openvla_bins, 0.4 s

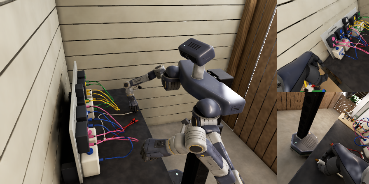R -26 166 1689, 6 85 53, 36 48 -80, 3, tips 15 33 124, 17 58 126, 6 44 72, -10 40 64, -21 40 58. L 44 262 796, -19 72 67, 95 31 -5, 12, tips 15 -28 124, 16 -66 125, 6 -44 75, -10 -40 66, -21 -39 59. Base. Camera 1014, 2 -86 -51

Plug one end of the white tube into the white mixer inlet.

129 119 132 128 134 131 0 129 128 128 128 128 128 128 128 125 128 128 125 128 128 126 128 128 128 128 128 128 33 128 128 128 128 128 128 128 128 128 128 128 128 128 128 128 128 128 128
